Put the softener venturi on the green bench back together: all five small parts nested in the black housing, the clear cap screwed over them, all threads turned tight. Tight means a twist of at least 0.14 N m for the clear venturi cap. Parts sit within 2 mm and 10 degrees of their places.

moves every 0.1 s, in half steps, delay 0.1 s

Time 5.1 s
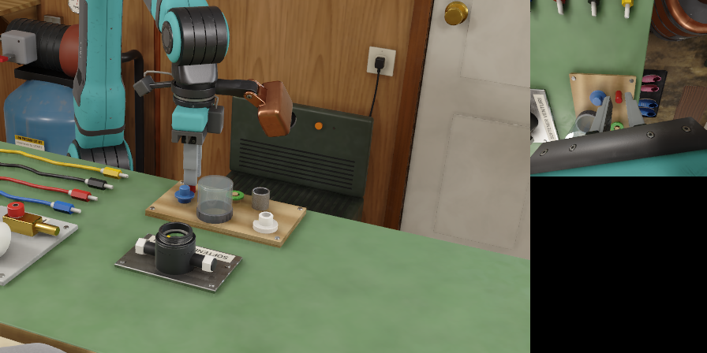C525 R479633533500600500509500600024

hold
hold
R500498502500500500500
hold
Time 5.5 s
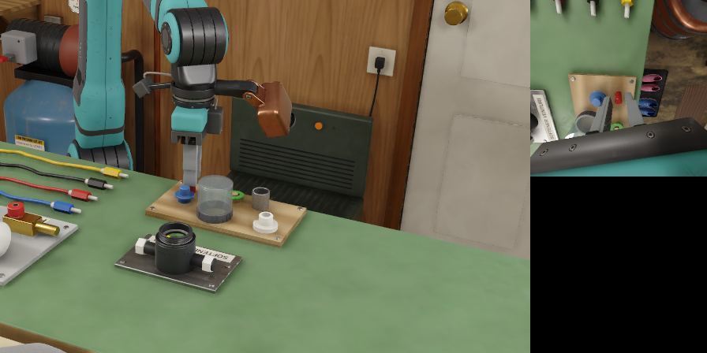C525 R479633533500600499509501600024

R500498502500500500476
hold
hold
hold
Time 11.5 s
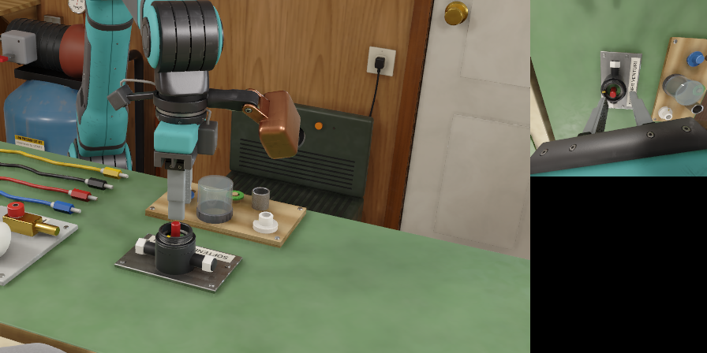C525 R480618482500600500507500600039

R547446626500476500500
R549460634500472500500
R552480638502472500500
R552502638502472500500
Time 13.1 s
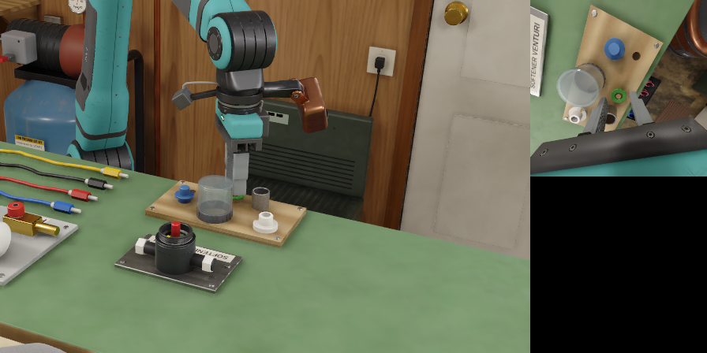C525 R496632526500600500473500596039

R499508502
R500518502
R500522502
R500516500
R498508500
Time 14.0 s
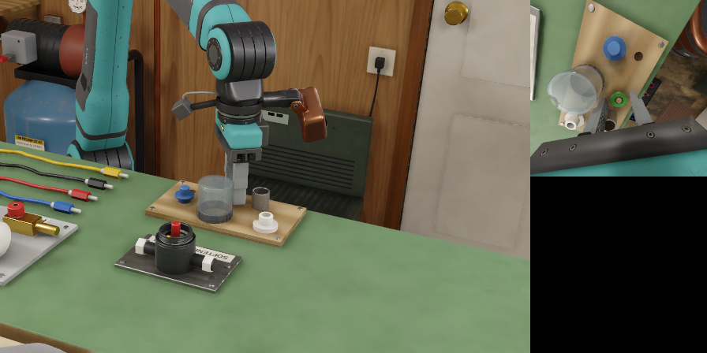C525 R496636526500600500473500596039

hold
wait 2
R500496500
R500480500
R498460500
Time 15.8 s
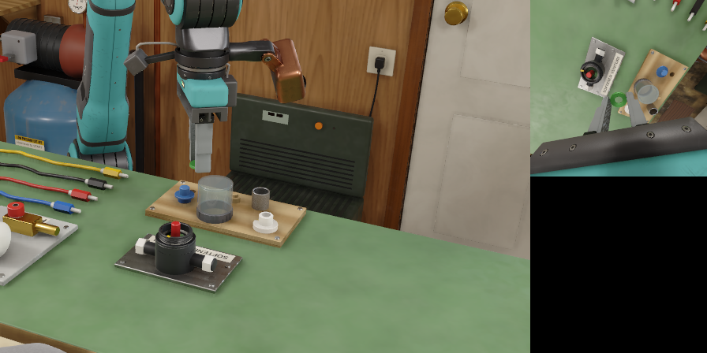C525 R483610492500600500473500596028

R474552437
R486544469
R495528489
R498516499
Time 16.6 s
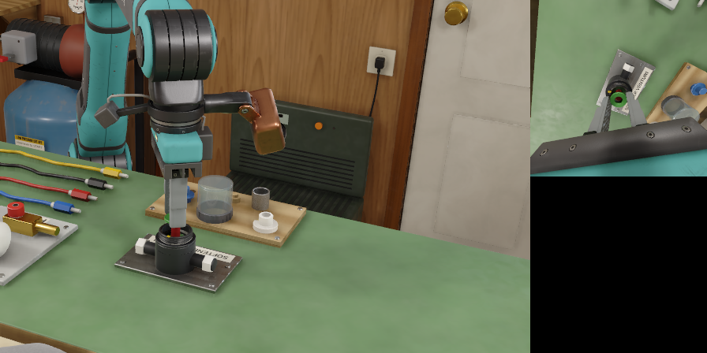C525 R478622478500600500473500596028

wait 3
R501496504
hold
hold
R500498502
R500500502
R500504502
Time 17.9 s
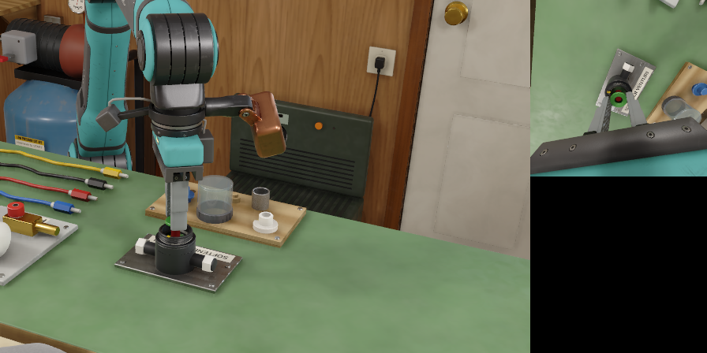C525 R478623478500600500473500596028

R500508502
hold
hold
hold
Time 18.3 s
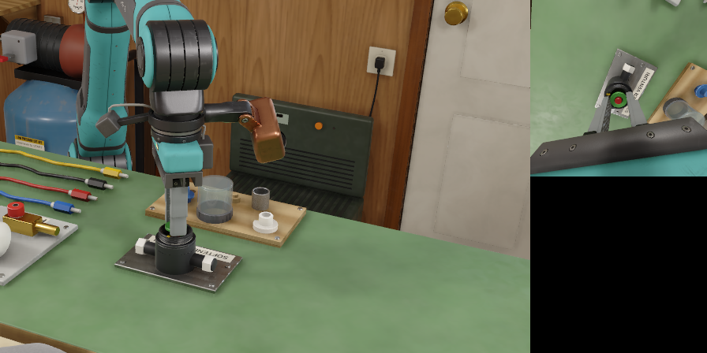C525 R478625478500600500473500596028

hold
R500498502500500500506
hold
hold
hold
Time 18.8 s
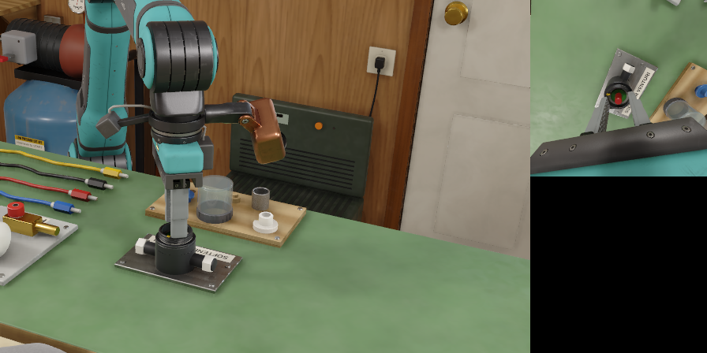C525 R478625478500600500473500596034

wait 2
R501478504
R506462509500502500500
R530456529500516500500
R559464555500534500500
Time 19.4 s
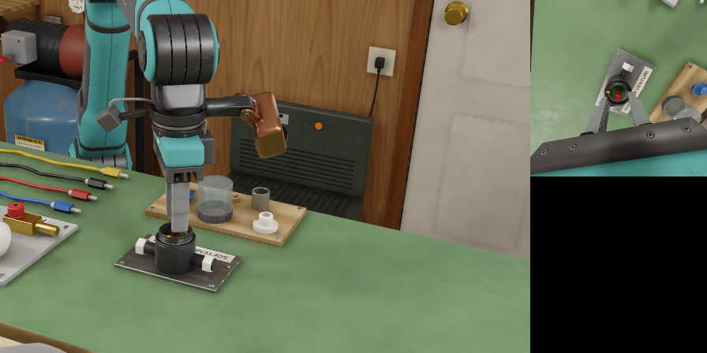C525 R479621479500600500475500597034

R586480579500554500500
R602494594500566500500
R605510597500574500500
R605524595500572500500
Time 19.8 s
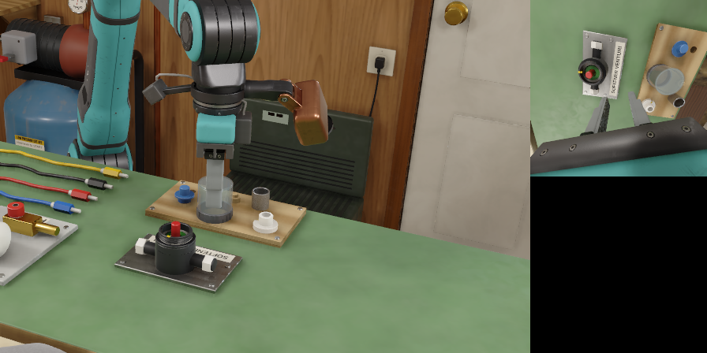C525 R492619491500600500503500600034

R589536583500562498500
R573542568500546498500
R544542544500528498500
R522538523
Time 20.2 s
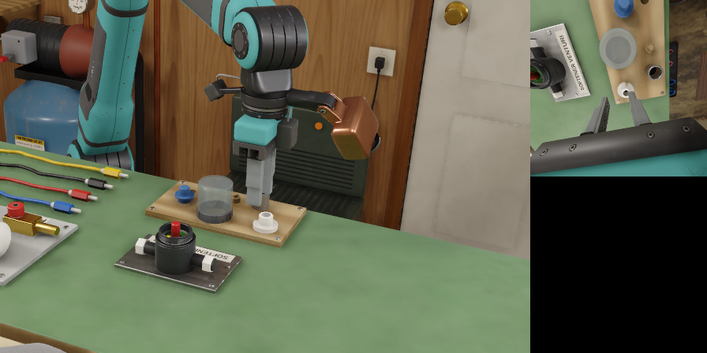C525 R507625504500600500536500593034

R506528509
R500516502
hold
hold
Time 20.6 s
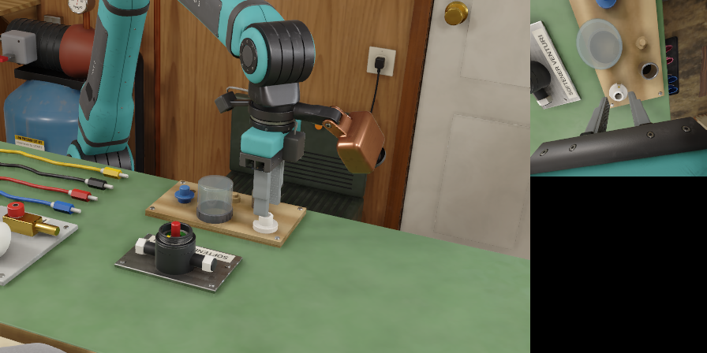C525 R509630505500600500539500592034

R498498500
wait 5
R498498500
hold
hold
R498510500
R499520502
R499526502
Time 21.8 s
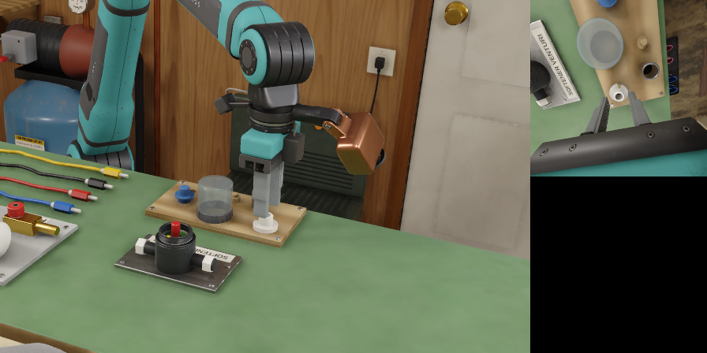C525 R509631505500600500539500592034

R499520502
hold
R498504500
hold
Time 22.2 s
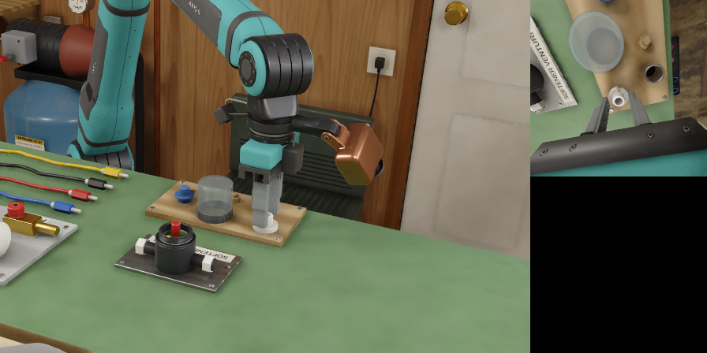C525 R509634505500600500539500592034

R498498500
hold
hold
R499496502500500500466
hold
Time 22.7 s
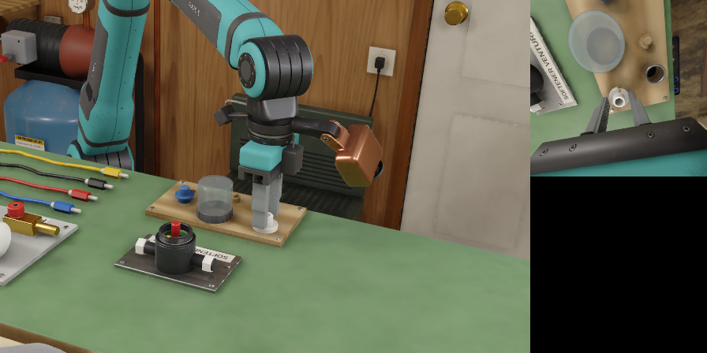C525 R508635505500600500539500592034

hold
hold
R498486499500496500500
R493466496500488500500
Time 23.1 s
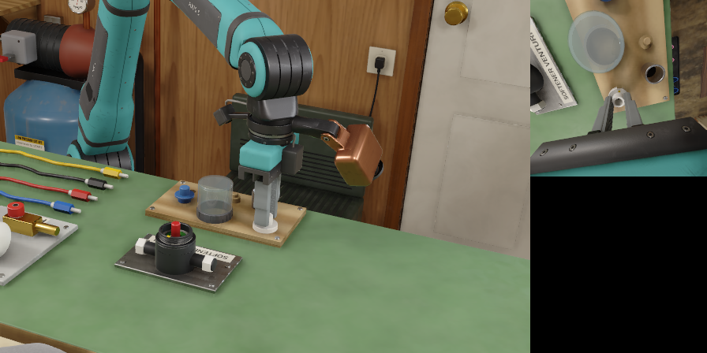C525 R508635505500600500539500592020

R480446485500462500500
R461432469500426500500
R445432454500396500500
R437440448500378500500
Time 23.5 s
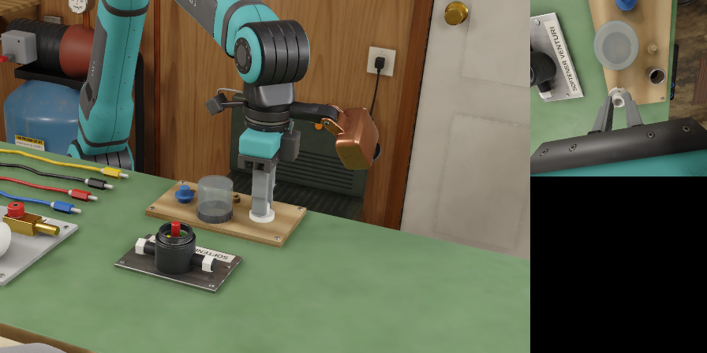C525 R506628503500600500522500598020

R435450446500372500500
R436458444500370502500
R434464445500370502500
R433468441500370502500
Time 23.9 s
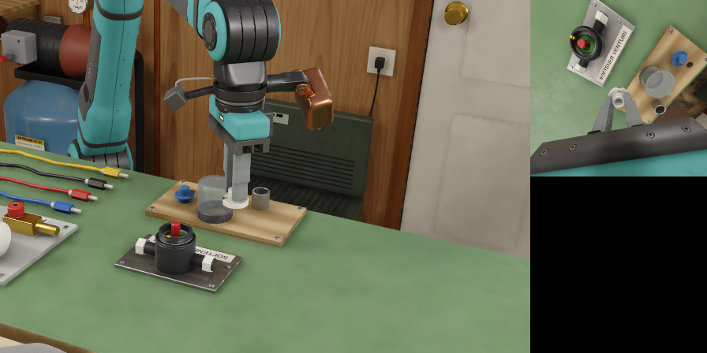C525 R496619494501600500453501588020

R429472440500372502500
R428478438498382500500
R431494441498400500500
R450512459498434500500
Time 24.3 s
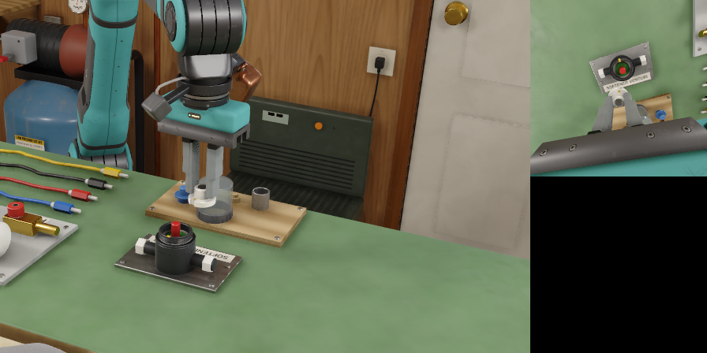C525 R485615484500600500406500535020

R469522477499464502500
R488522493
R496514499
hold
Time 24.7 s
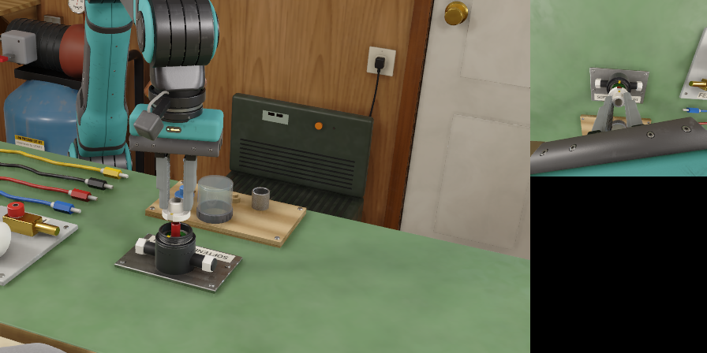C525 R478618478500600500400500506020

hold
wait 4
R502498501
hold
hold
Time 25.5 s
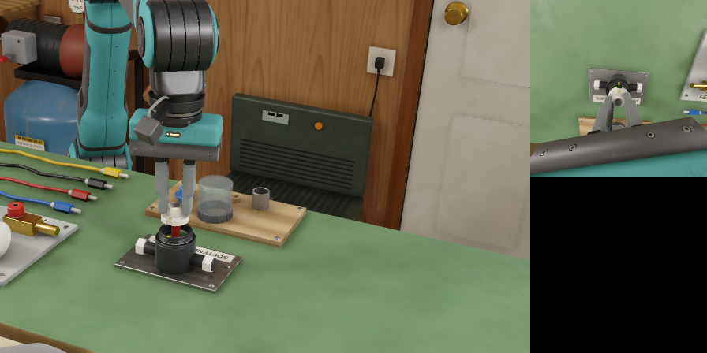C525 R478618478500600500400500506020

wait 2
R499498504
R499500504
R499504504
R500506502
R500510502
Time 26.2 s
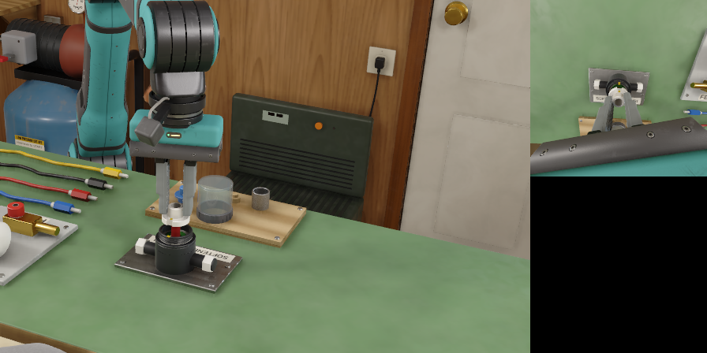C525 R478619478500600500400500506020

R500510502
R500510502
R499510502
R499510502
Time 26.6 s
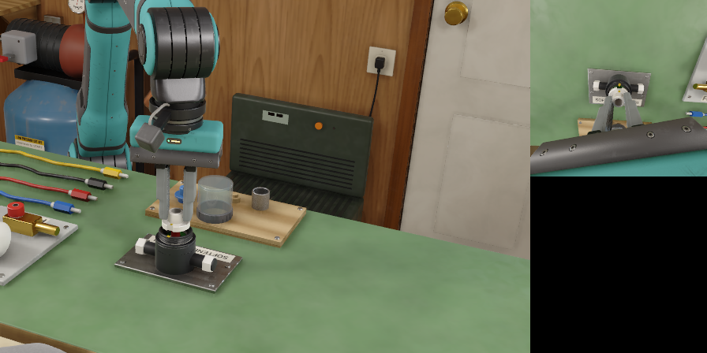C525 R478621478500600500400500506020

R499510502
R500510502
R500510502
R500508502
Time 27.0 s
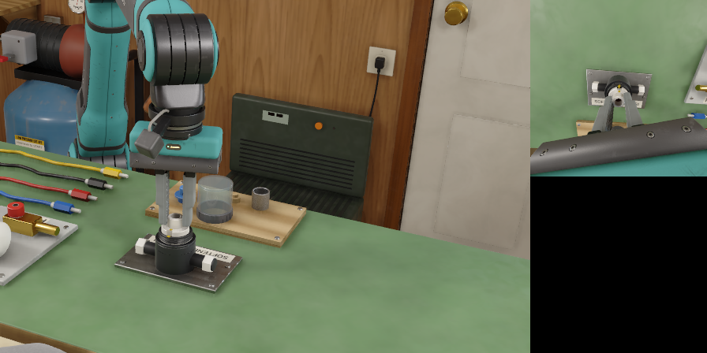C525 R478623478500600500400500506020

R500506502
hold
hold
hold
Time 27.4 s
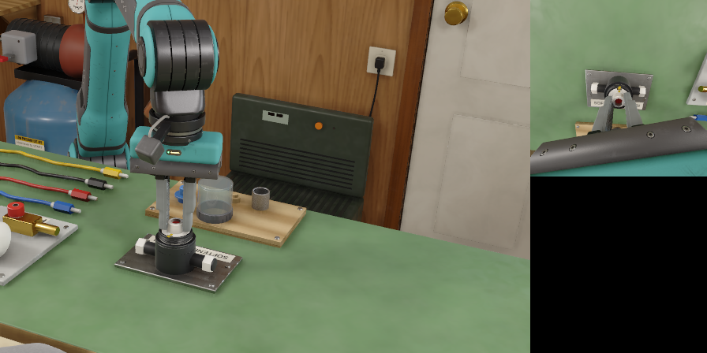C525 R478625478500600500400500506020

R500498502500500500519
hold
hold
hold
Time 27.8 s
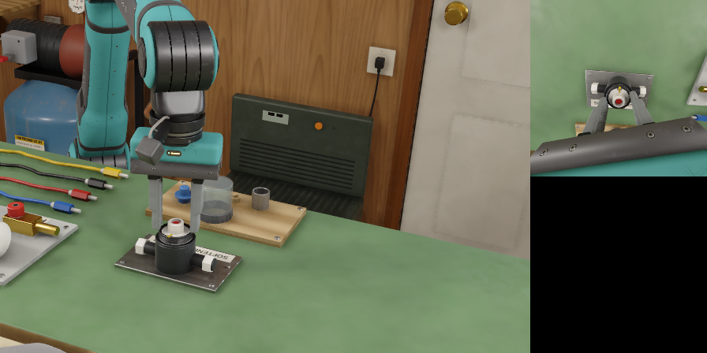C525 R478625478500600500400500506039

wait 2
R499492502
R499476502
R505458511
R522444536
R542444566
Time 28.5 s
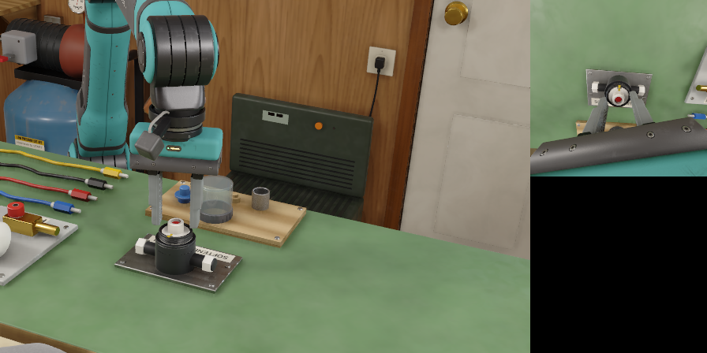C525 R478621479500600500400500506039

R562458596
R573474616
R580494626
R580506628
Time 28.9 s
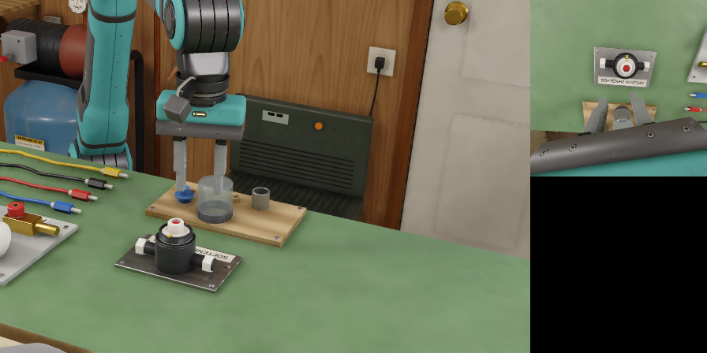C525 R487615491499600500400500506039

R580520628
R576532621
R564544605
R549552580
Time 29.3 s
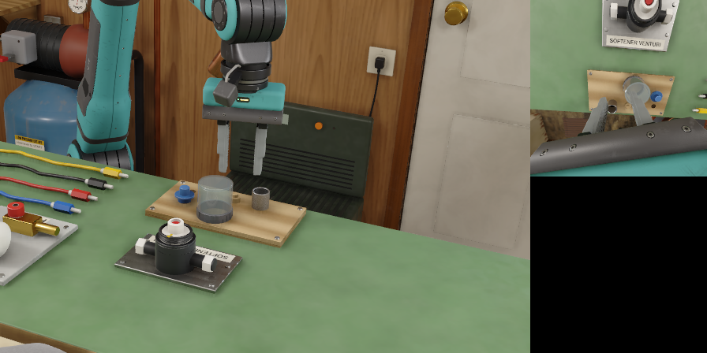C525 R500618512499600499400499506039

R529550550
R515544525
R502528510
R499516502
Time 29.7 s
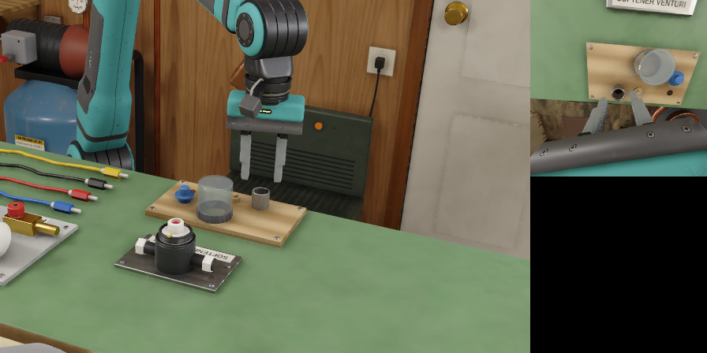C525 R506626522499600499400499506039

hold
hold
hold
hold
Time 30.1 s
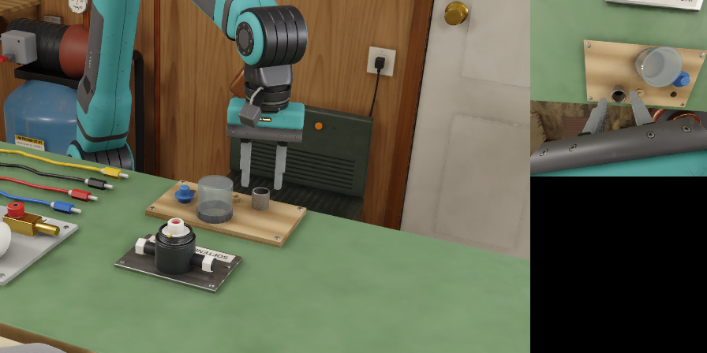C525 R506629522500600500400500506039

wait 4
R498512500
R498526500
R498532500
R499526502
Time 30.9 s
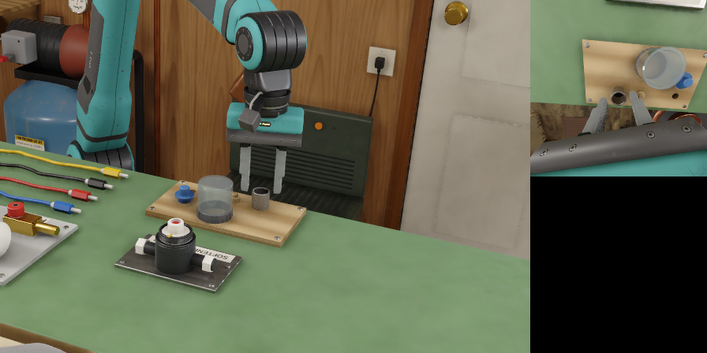C525 R506631522500600500400500506039

R499514502
hold
hold
hold
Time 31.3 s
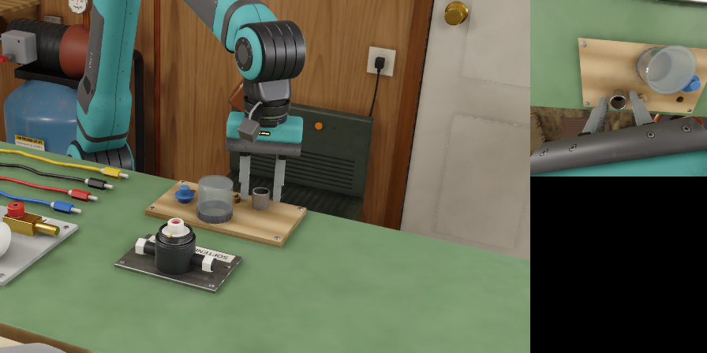C525 R506634522500600500400500506039

hold
R498498500500500498484
hold
hold
hold
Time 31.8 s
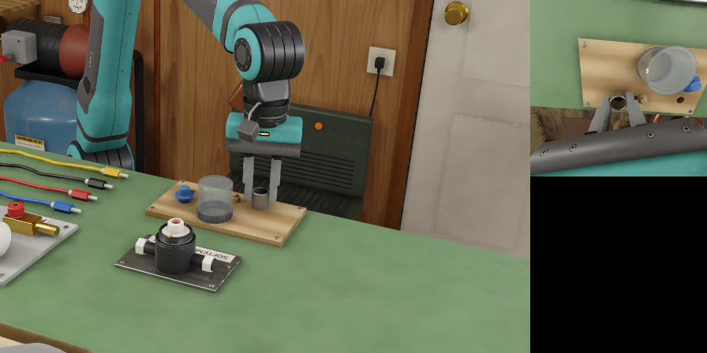C525 R506634522500600500400500506027

R498486500
R498466500
R489436488
R475410467
